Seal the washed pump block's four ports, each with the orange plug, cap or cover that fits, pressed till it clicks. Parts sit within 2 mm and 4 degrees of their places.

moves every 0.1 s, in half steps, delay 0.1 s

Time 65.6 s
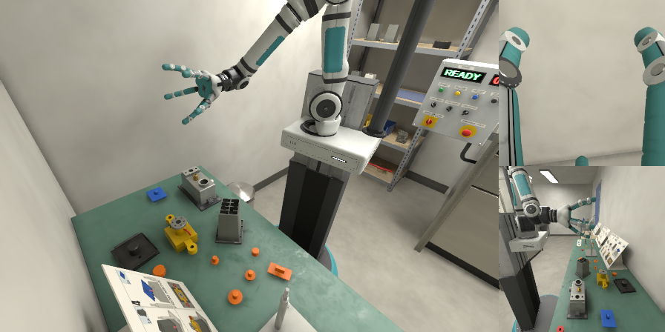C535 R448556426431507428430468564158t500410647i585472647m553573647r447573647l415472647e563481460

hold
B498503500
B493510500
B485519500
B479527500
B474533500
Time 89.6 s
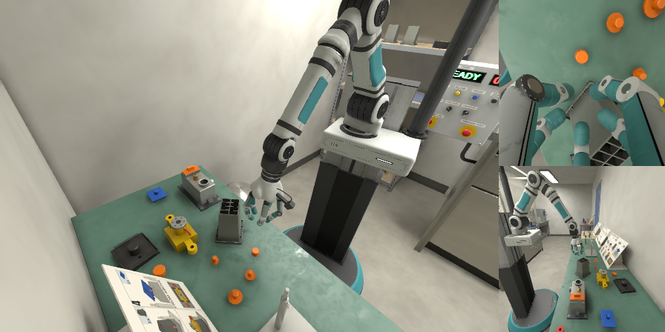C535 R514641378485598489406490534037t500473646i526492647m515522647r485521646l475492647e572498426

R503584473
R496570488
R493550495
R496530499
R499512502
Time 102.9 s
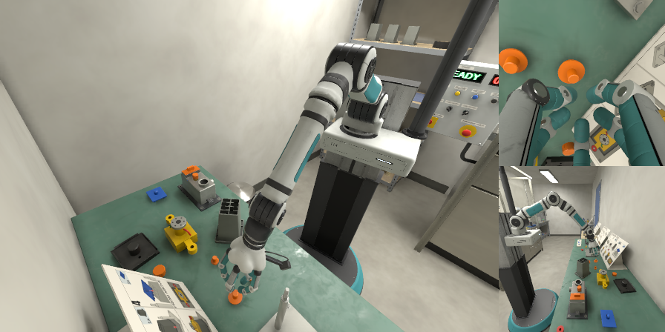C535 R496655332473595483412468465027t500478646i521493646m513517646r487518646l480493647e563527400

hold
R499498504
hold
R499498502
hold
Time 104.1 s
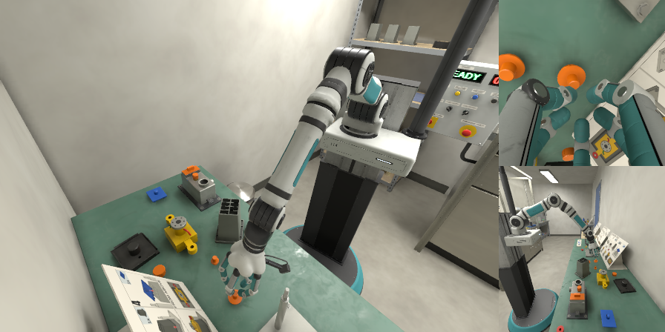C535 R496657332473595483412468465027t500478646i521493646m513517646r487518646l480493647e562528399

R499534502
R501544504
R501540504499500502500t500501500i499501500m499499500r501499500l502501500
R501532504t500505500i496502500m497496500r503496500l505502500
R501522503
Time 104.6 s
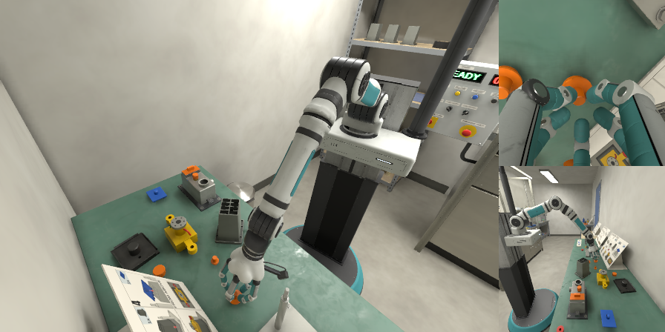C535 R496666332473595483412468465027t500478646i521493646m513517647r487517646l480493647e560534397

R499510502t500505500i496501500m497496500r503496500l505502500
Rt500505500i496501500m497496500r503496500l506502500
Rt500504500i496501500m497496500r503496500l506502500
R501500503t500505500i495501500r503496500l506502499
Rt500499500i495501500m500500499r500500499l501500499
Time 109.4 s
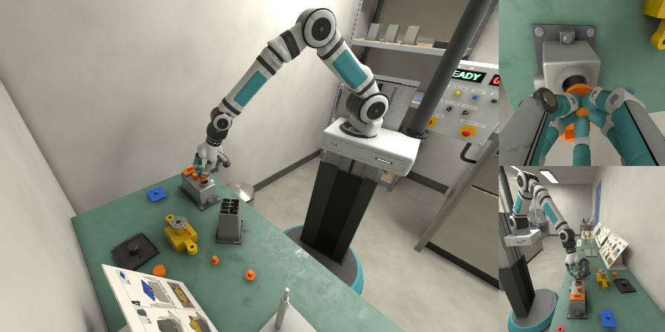C535 R458639438468595500406469516011t500487646i512496646m508511647r492511647l488496647e550509449

hold
hold
R502502501
R502506501502500494500
R502508501503500492500
R500508500503500492500
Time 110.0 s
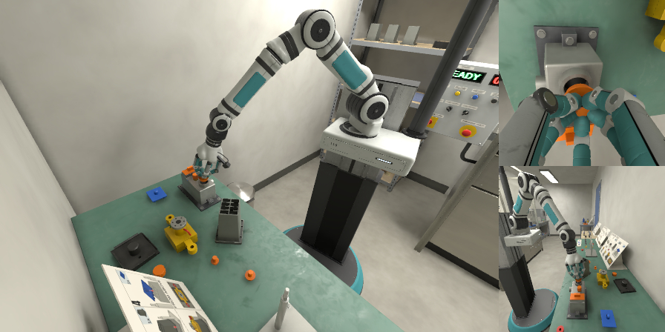C535 R458641438471596501406471515011t500487646i512496646m508511647r492511647l488496647e549509449

R502508501502500494500
R502508501501500496500
R502508501
R503508499
R503508499
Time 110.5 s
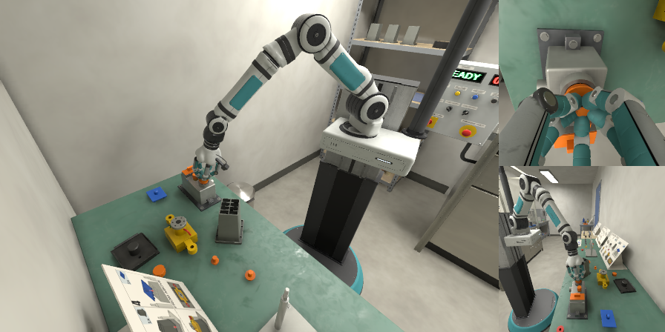C535 R458643438474597502404474515011t500487646i512496646m508511647r492511647l488496647e547512448

R504508501t500518488i478509483m483479481r515479482l527509480
R504512499t500520487i475510481m482476479r517477479l529510477
R502510501t500516490i479509485m484480483r515480484l525509482
R502506501t500517489i478509484m484478482r516479483l527509481
R504510501t500519487i475510480m482476478r517477479l529510477
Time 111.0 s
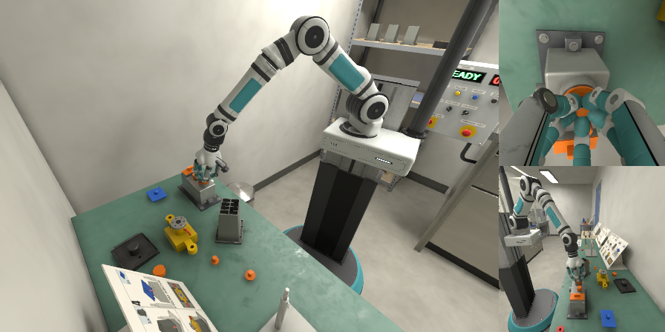C535 R457646438474597502405474515010t500488646i512496646m508512647r492511647l488497647e545514448

R504514499t500521485i472511477m480473475r519474476l532510474
R502498501t500522484i471511476m480472473r520473474l533511472
Rt500522485m480472474l533510473
hold
hold
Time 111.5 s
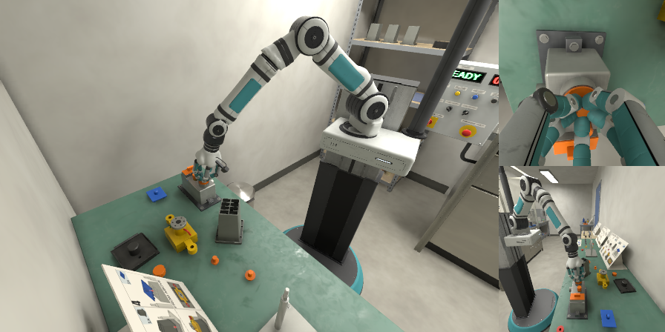C535 R457646438474597502404474515010t500488646i512496645m508512647r492511647l489497647e545514448

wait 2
Rt500519488i475510481m482476479r517476479l529510478
R504496499t500508495i489504493m492489492r508489492l513504492
Rt500499500i500500501m500499500r501500500l501500500
Ri501500500m500501500r500501500l499500500
hold
Rt500500499i500500499m500500499r500500499l500500499
R502498501t500498499i502499499m501501499r499501499l499499499
Rt500493500i506498500m504504499r497504499l494497499
Rt500492500i507498500m505505499r496506499l491496498
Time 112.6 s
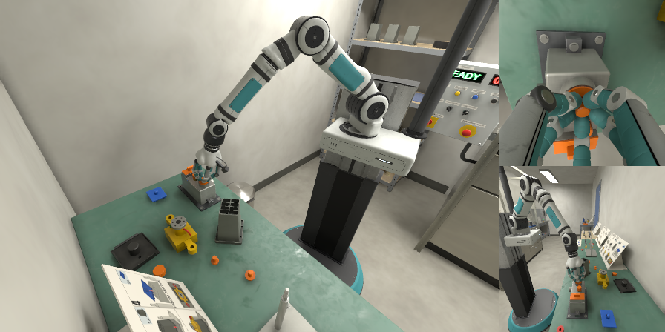C535 R458646438474597502405474515016t500486646i514495646m509514647r490513647l486496647e546514448

Rt500495501m503504500r497504500l493497500
R502494501t500498501i502499501m501502500l497499500
R503482499
R503468497
R507460486
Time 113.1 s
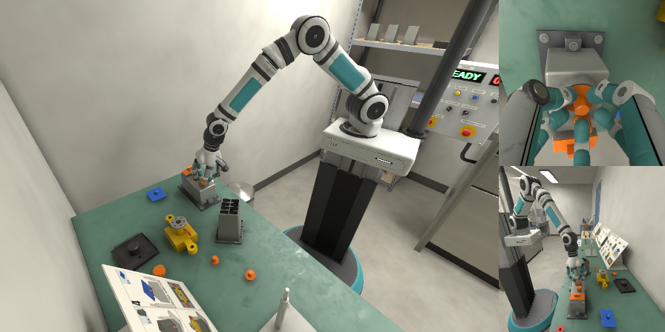C535 R458644438474597502405474515028t500478647i521493646m513518646r487518647l479493646e546513448

R511456470500496500500
R515456446500492500500
R520460426502488501500
R523468411503482503500m500499500
R523472404503474503500
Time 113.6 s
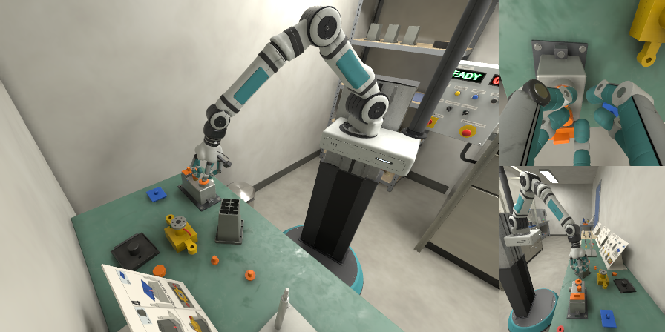C535 R460634426474597501404474510028t500478647i520493647m513518646r487518647l479493646e552507444

R526478403503472503500
R526484403502472505500
R528490404502470505500
R528494404503470503500
R528498402501470504500
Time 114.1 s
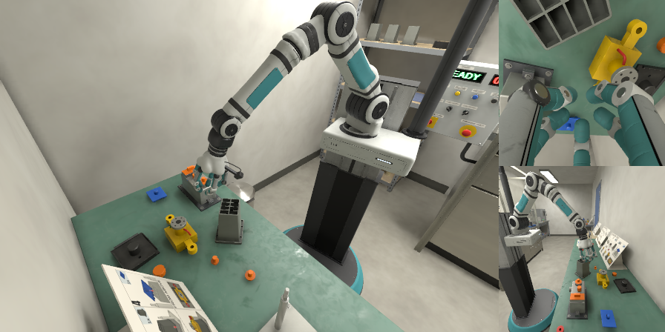C535 R466629402470596498405470487028t500478647i520493647m513518646r487518647l479493646e558505434

R528502402501470504500
R530506404501470504500i501500500
R528514408501472504500
R526530420501478504500
R521544435501484503500
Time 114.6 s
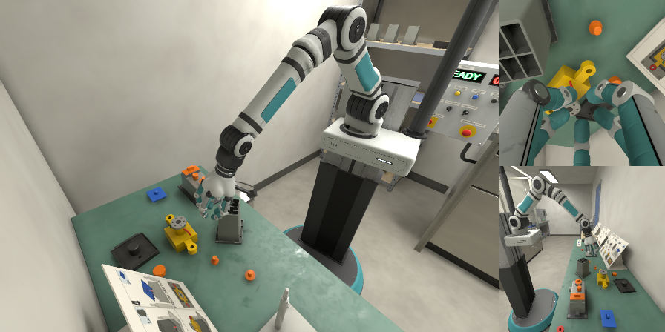C535 R474631373468594490415467458028t500478647i521493647m513517646r487518647l479493646e561508423

R516564455500490500500
R510576472
R505580487497498501500
R504572495
R502554501
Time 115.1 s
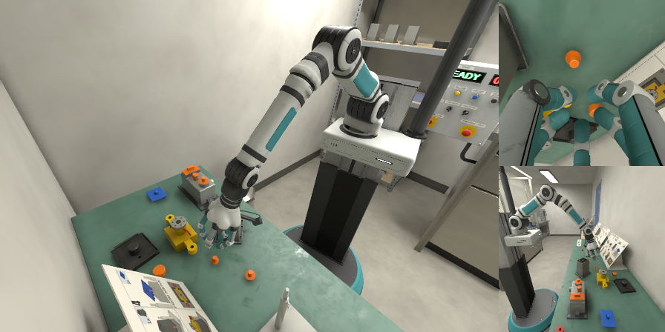C535 R478648361468594488419467451028t500478647i521493647m513517646r487518647l479493646e556519414

R501536503
R501516503
R501504503
hold
hold
hold
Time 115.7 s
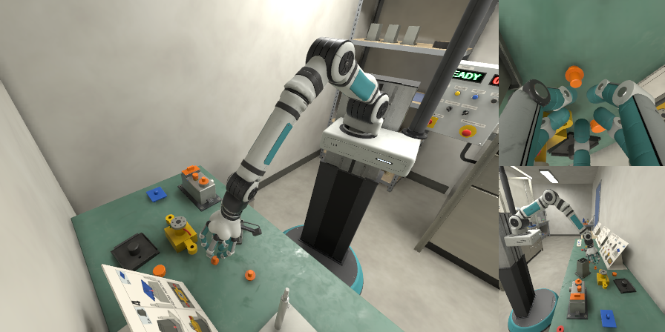C535 R478657360468594488420466451028t500478647i521493647m513517646r487518647l479493646e553524412

R501498503
R501498504
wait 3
R499516502
R499534502
R499542502
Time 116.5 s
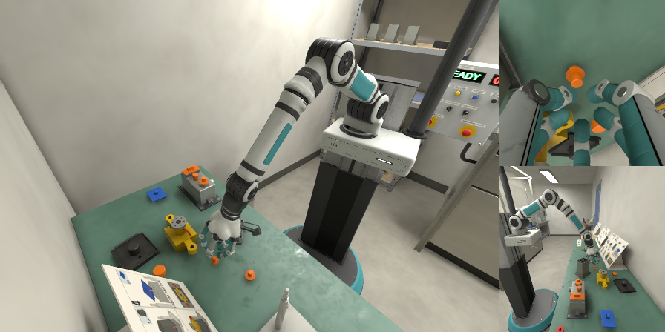C535 R478659361468594488420466451028t500478647i521493647m513517646r487518647l479493646e553525411

R499540502t500502500i498500500m499499500r501499500l501500500
R501532503t500506500i495501500m497496500r503496500l504501500
R501524503
R502510501t500506500i495502500m497496500r503496500l504502500
Rt500506500i495502500m497496500r503496500l504502500
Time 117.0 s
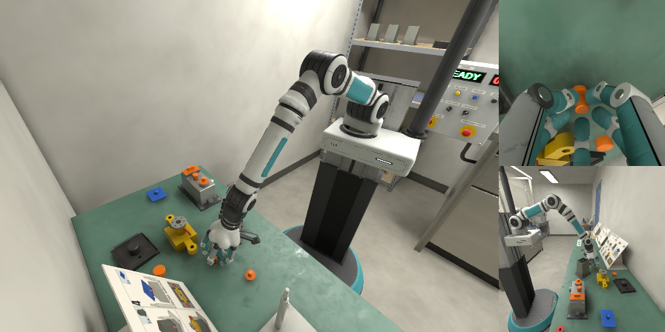C535 R477669361468594488420466451020t500483647i518494647m511515647r489515647l481494646e550532409

Rt500505500i495502500m497496500r503496500l504502500
Rt500501499i494502500m500499500r503495500l505501500
Ri496501499m500500499r500499499l505501500
Ri499500499l505501500
Rt500508497i491503495m494492496r507492495l507502496
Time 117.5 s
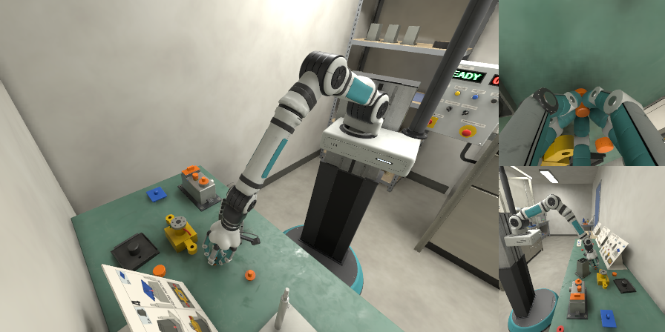C535 R478669361468594488420466451015t500486647i513495648m510513647r490513648l486495647e550532409

Rt500516492i478507486m486481487r515481486l518506487
R499496502t500519489i473509481m484478483r517477482l522508482
R499480502
R501458503r515479483l521507484
R503436503501504498500i475508482
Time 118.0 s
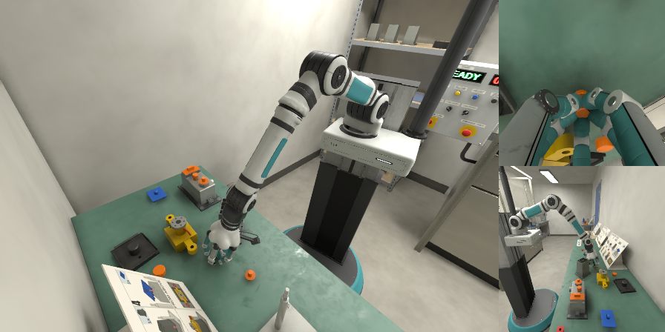C535 R477668361468594488420466451011t500488646i512496647m508512647r492511647l488496646e550531410

R502420505502508494500
R503412510501514490500i474509481m485478482r517478482l523508483
R505412517500522487500t500520487i471510478m483475479r518476479l525509481
R505412523500530481500t500522485i468511474m482473476r520474476l528510477
R505412529500536477500t500523484i467511473m481472475r521473475l529510476
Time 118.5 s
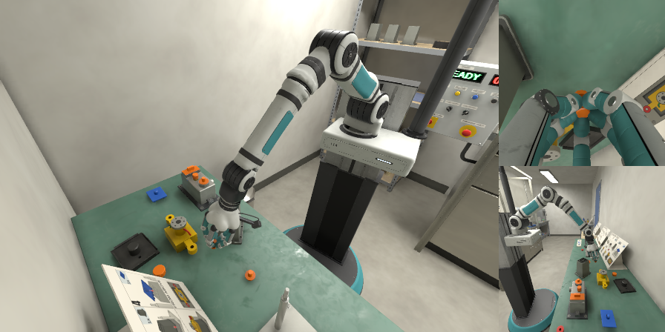C535 R478647363472596491413471460010t500488646i512496647m508512647r492511647l488496646e556519414

R506412536498546470500
R508414543496554464500
R509422552494556462500
R508432560491558461500
R508442568488558462500
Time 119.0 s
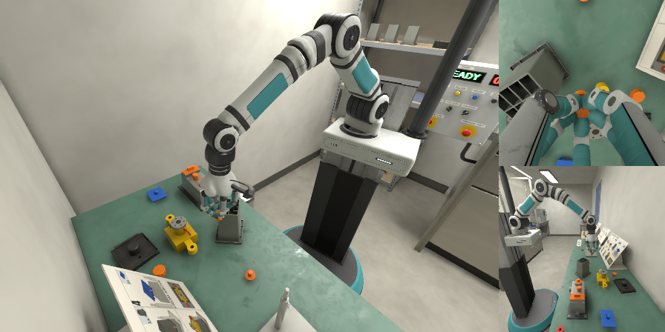C535 R481626371495600495400494497010t500489646i512496647m508511646r492511647l488496646e557511423

R507452577486556461500
R507462583481556464500
R507474587479556465500
R508482592476556466500
R506492591475556470500
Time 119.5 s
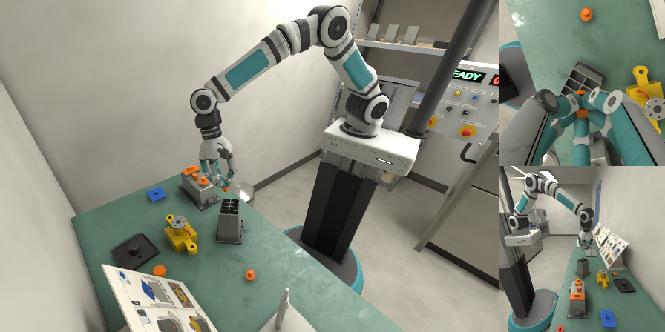C535 R483613393524593473420534549010t500489646i512496647m508511646r492511647l488496646e554507438

R506502591471556473500t500521486i470511476m483474478r519476478l526510479
R506510591470556477500t500516490i475509482m487479484r516481484l521508485
R504522591469556480500
R503532586468556482500
R504542580467558486500
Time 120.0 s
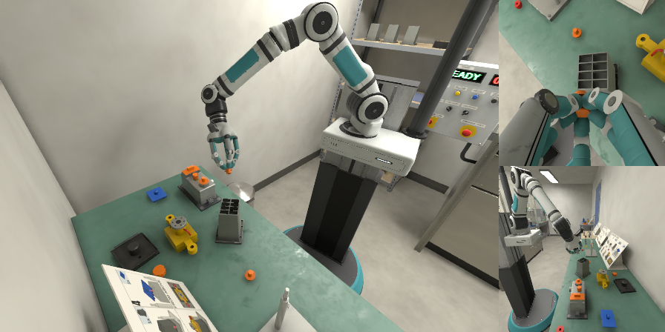C535 R484614416521575437464566566010t500488646i512496647m508512647r492511647l488496646e552505457

R503546575468558489500t500518489i473509480m485478482r517479482l522509483
R502554571468558493500t500520487i471510477m484475479r519477479l525510480
R500558566469560498500t500522485i468511473m482473475r520475476l528510477
R500564561468560499500t500523484i467512472m481472474r521474475l529511476
R498570561470560502500
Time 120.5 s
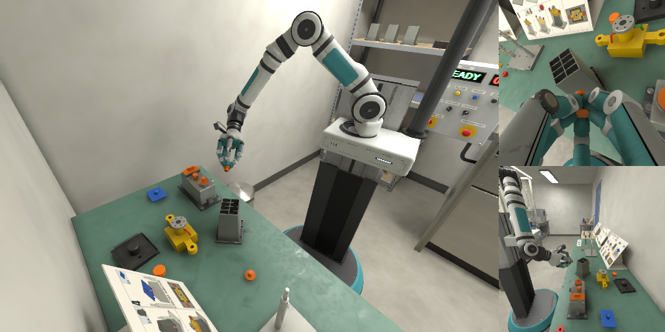C535 R483627436485550415505586550010t500488646i512496647m508511646r492511647l488496646e549511475

R495578562475558506500
R493584561478554507500
R489588560483544505500
R484584556490534505500
R480572544494522504500
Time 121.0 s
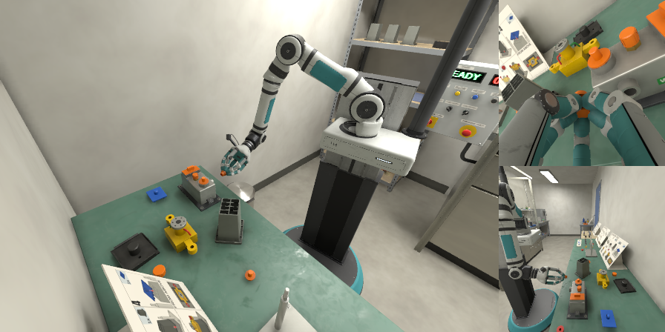C535 R479648453442530424521595522010t500489646i512496647m508511646r492511647l489496646e540531490

R477558528497510503500
R478534507499504502500
R480512491t500520486i470511475m483474477r519477478l526510479
R489500490t500518488i472510478m485476480r518479481l523509482
Rt500516490i475509481m486479483r516481484l521508484
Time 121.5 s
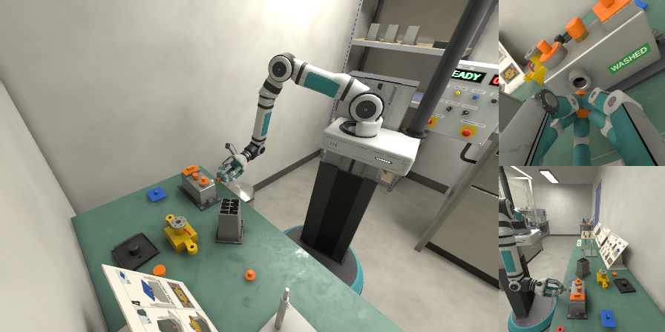C535 R473661459433526430520597516010t500489646i512496647m508511646r492511647l489496646e536546494

hold
hold
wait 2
R501500496
hold
hold
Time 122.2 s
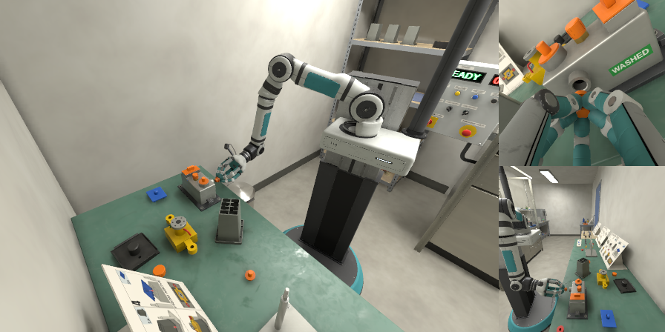C535 R472661459433526430521596516010t500488646i512496647m508512647r492511647l488496646e536546493

hold
R501498498499502502500
R499498496497504503500
R498498493494506506500
R496500492493508508500
R496500494495508507500
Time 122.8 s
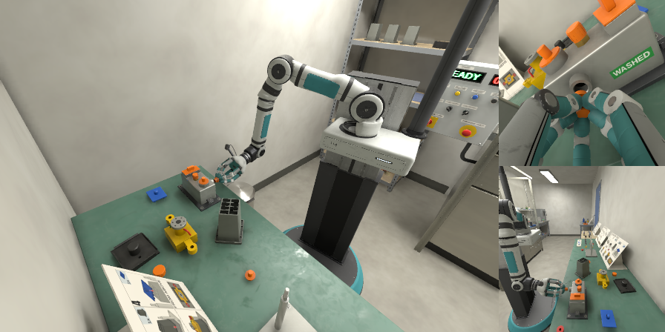C535 R472661458430522432518598513010t500488646i512496647m508512647r492511647l488496646e535547493

R496498494495506507500
R496498492t501516491i474510481m486478483r517482485
R494500492
R494498494
R494498494
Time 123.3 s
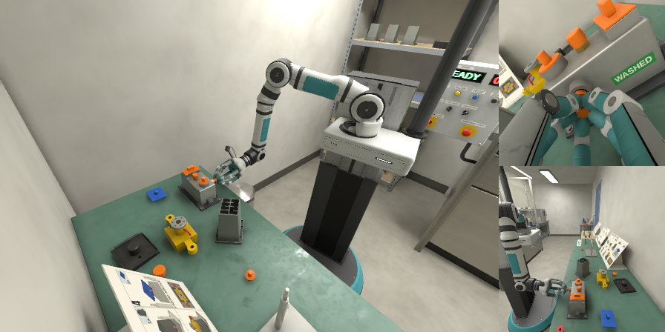C535 R470661456427517434515598509011t500488647i512496647m508512647r492511647l488496646e533550491

R494498492
R494498492
R494498494
R494498494
R493498491t501517489i473510479m485477481r517480483l522508483
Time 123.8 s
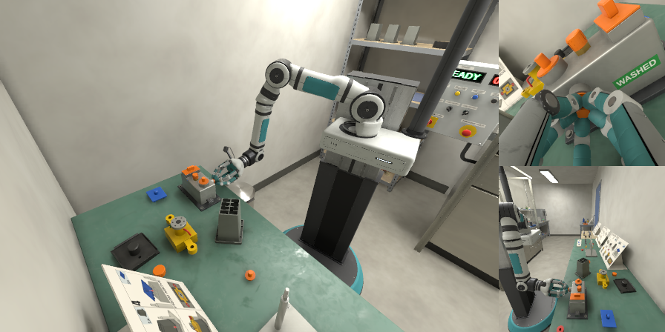C535 R468661455427517434515598509011t500489647i512496647m508512647r492511647l488497646e533551489

R489498488t501519488i470511476m483474478r519477480l525509481
R488498487t501521486i467512473m482472475r520475477l527510478
R501498498t501522485i466512471m481471473r521474475l529510476
Rt500523483i467510473m480473474r520472473l529509476
hold
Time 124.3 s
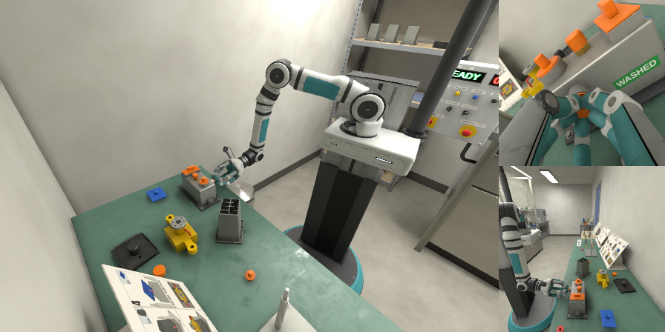C535 R468661455427517434515598509010t500489646i512496647m508512647r492511647l489497645e533551489

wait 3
Rt500516490i477508484m487481485r514481485l520506486
R501498498t500504498i494502497m497495497r504495497l505502497
Rt500499500i501500500m500501500r500501500l499500500
hold
Rt500500499i500500499m500500499r500500499
Rt500499499i500500499m500500499r500500499l500500499
Rt500497499i503499499m502502499r498502499l497499499
Rt500491500i508497499m504505499r496506499l492497500
